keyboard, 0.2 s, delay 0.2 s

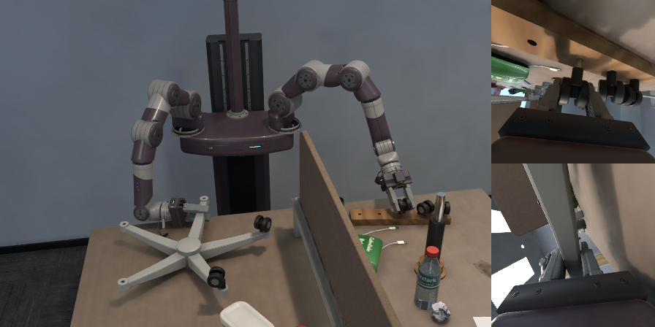R -190 1086 1595, 99 0 -16, 4 98 21, 31. L 482 1075 1569, 19 65 -74, 97 -1 25, 46. Base. Camera 1146, -2 49 87, 100 5 0

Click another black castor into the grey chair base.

R> d25 s7 e8 x10 L> a20 r17 w2 e2 x10
